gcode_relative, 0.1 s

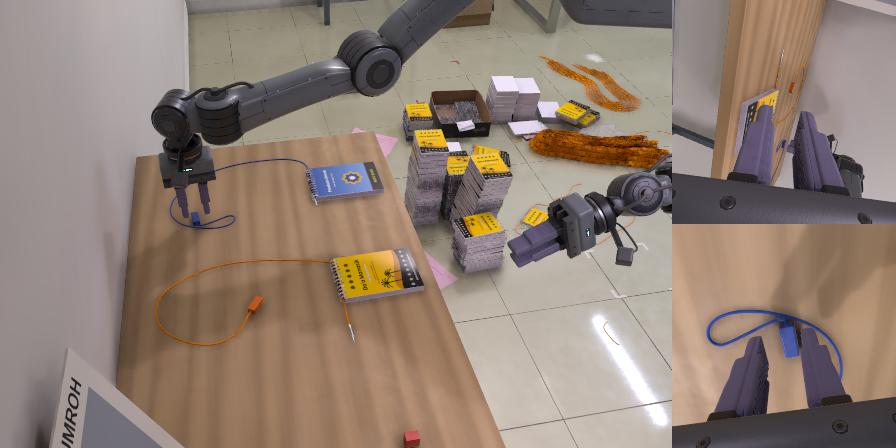R 328 -799 40, 0 0 -100, 40 -92 0, 30. L 456 -205 110, 40 -85 -34, 14 -31 94, 20. Base. Camera 1242 -392 830, -75 -11 -66, -13 99 -1

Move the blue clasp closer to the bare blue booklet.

T1 G91 G1 X0.7 Y-0.5 Z0.2 A-0.1 B0.1 C0.2 S29.5
